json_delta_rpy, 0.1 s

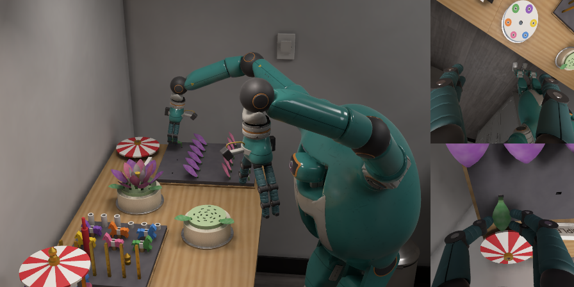R 352 -709 61, 12 -7 -99, 47 88 -1, 27, tips 0 -24 145, 12 21 146, -12 19 146. L 489 375 440, 0 1 -100, 0 -100 -1, 126, tips 0 75 145, 12 -74 147, -12 -74 147. Base. Camera 983 1431 1148, -32 -84 -45, -93 36 -2

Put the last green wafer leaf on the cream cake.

{"right": {"position": {"x": -0.3, "y": 4.6, "z": 14.7}, "rotation": {"roll": -0.5, "pitch": 0.0, "yaw": 2.5}, "grip": 0.09}}
